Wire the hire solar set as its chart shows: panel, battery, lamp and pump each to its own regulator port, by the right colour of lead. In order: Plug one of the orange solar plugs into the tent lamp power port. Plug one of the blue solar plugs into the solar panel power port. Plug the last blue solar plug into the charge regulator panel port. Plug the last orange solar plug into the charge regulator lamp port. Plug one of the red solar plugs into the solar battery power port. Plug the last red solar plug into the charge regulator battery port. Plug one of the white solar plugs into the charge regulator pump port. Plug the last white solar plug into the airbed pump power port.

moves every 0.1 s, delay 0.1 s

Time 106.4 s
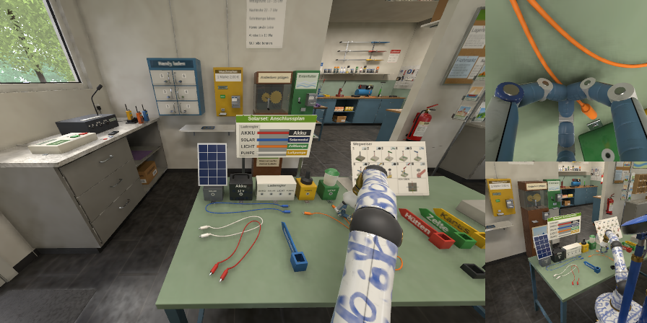C526 R618639391489598516443480580000t500493633i506504635m494503634e575576317

Rt500485501i514508499m487508500
Rt500490501m490506501
hold
Rt500499499i502501500
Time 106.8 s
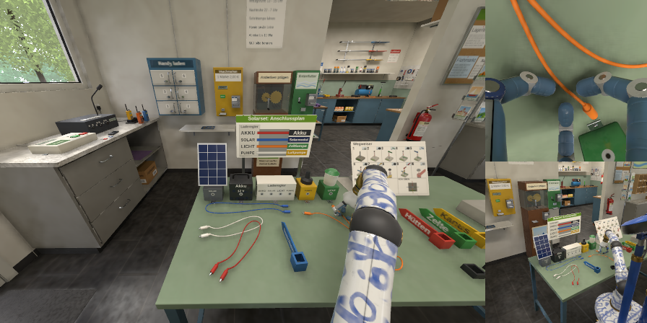C526 R618639391489598516443481580027t500478633i519511633m481511633e575576317

hold
hold
hold
hold
hold
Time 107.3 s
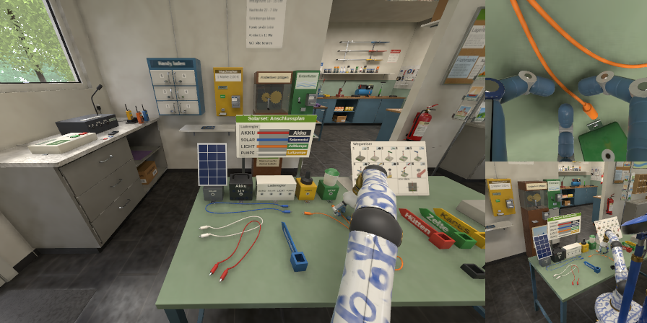C526 R618639391489598516443481580029t500478632i520512633m481511633e575576317

R500499500
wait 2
R500499501
R498494505
R497490509
R496488511
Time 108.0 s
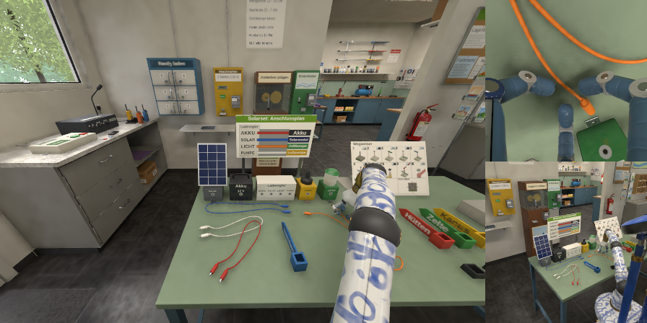C526 R618637392489598516443481580029t500478632i520512633m481511633e575577318

R497489510
R498494506
hold
hold
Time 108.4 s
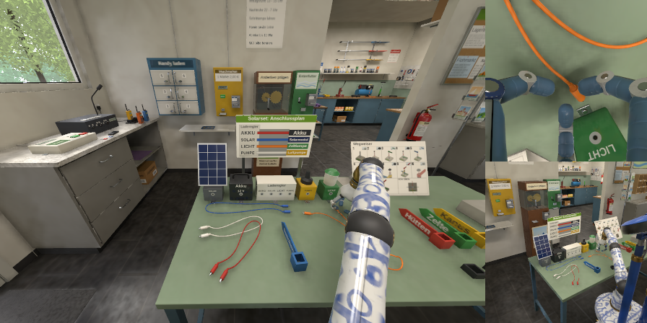C526 R617634396489598516443481580029t500478632i520512633m480511633e576582320

R500499500
hold
hold
R499502506500502495500
R498505511499504490500
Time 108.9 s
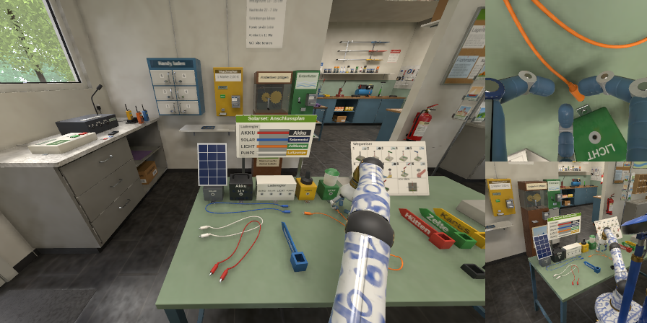C526 R617634396489598516443481580029t500478632i520512633m480511633e576582320

R497508512499505489500
R498510510500505491500
R498510506500503494500
R499509502
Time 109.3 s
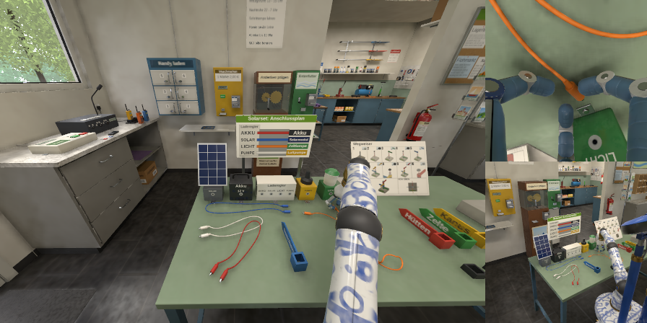C526 R616637400503599515446489584029t500478632i520512633m480511633e570580323

R500505500500500499500
hold
hold
R500500500t500503500i498498500m503499500
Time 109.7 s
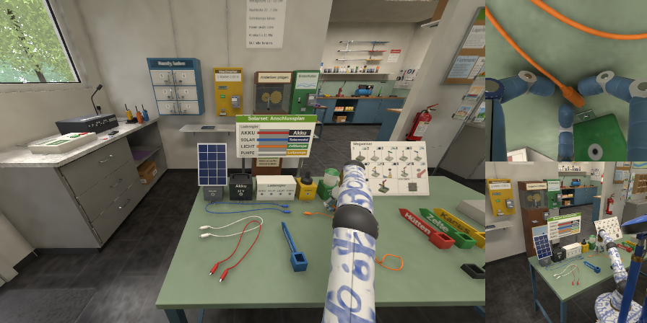C526 R616640401506599515447491584029t500478632i520512633m480511633e569579323

Rt500505500i496497500m505498500
Rt500505500
R500500500t500504500i495498500m504497500
Rt500503500i495498500m504497500
Rt500503500i495498500m504497500
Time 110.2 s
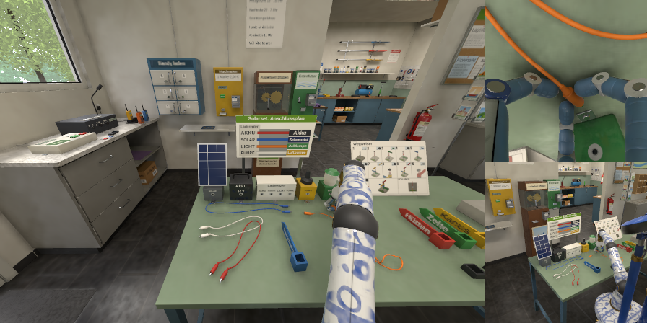C526 R616640401506599515447491584019t500483632i516509633m485509633e569579323

Rt500504500i500500499m502499500
Rt500504500i500500499m500501499
Rt500501499i497498498m503499498
Rt500502498i492495496m507497496
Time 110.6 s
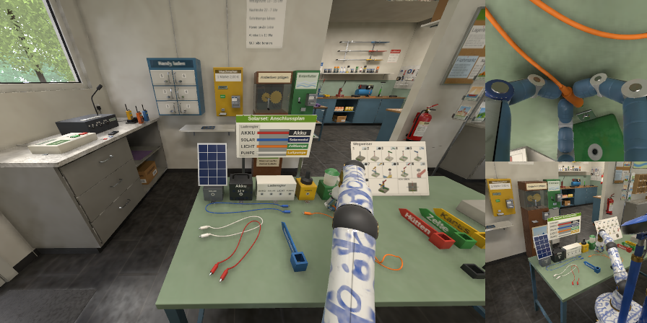C526 R616640401506599515447491584015t500487633i515509633m487507633e569579323

Rt500504496i489494494m510495494
Rt500505496i489494493m510495493
R500500500m510496494
hold
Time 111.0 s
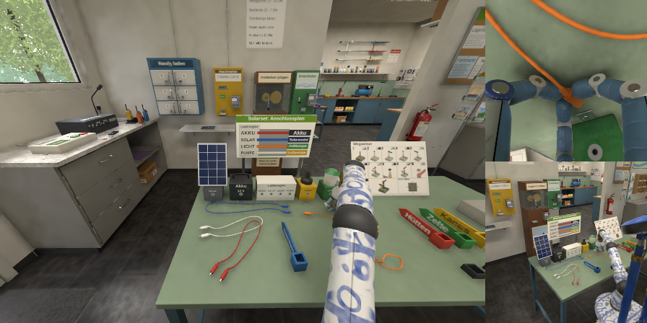C526 R616640401506599515447491584010t500488631i513508632m489503631e569579323

hold
R500500500
Rt500504498
R500501500i489494494
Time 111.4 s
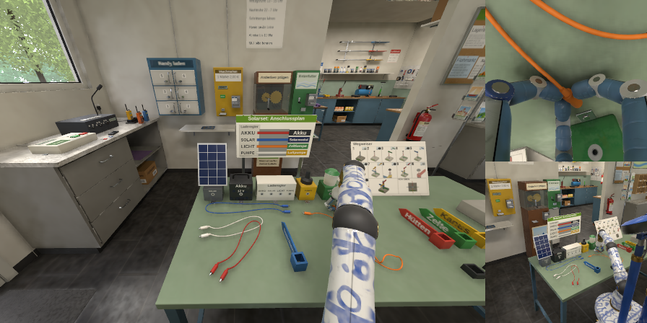C526 R616640401506599515447491584009t500488630i513508632m490502631e569580323

hold
hold
hold
R500495500
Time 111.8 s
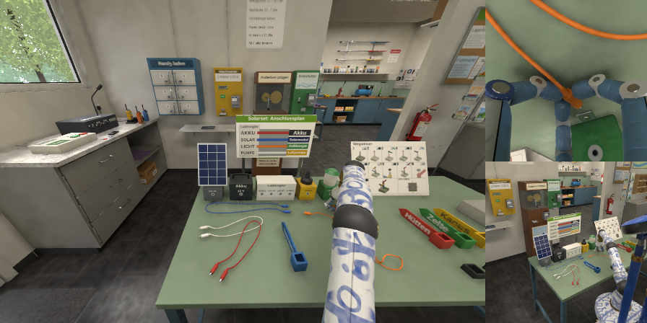C526 R616640401506599515447491584009t500488631i513508632m490501631e569579323

R500490500
R500484498504501501500
R500481497510503502500
R501485498516504504500
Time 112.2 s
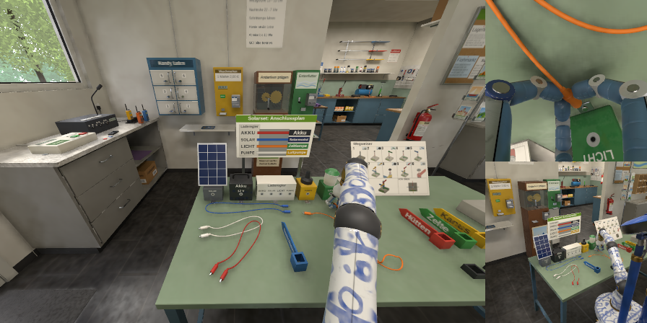C526 R616635401505598519448486584009t500489631i513508633m490501631e569578322

R501494502519504505500
R502501508517504505500
R501504514513503504500
R500505515
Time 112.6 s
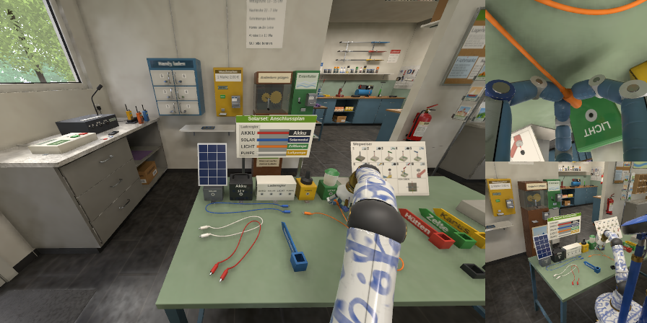C526 R616633404501591542455463581009t500489631i513508633m490501631e569566312

R500503510
R499502506501500500500
hold
R500499500
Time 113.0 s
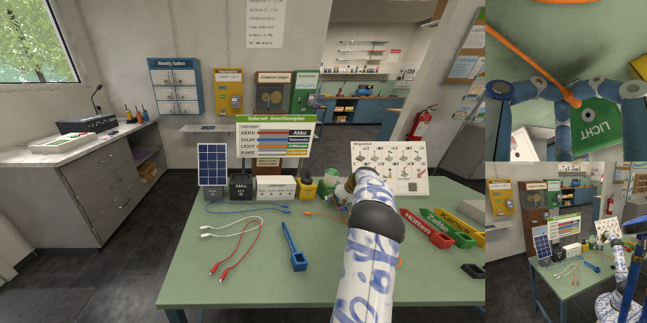C526 R616634408500589546455459580009t500489631i513508633m490501631e570568313

hold
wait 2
R500495504501498499500
R499491509502496498500
R499494510
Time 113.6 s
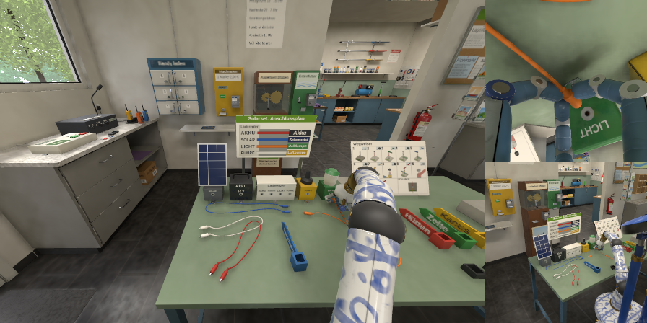C526 R616633408500589546454459579009t500489631i513508633m490501631e570568313

R500499508
R500500505
R500499502
hold
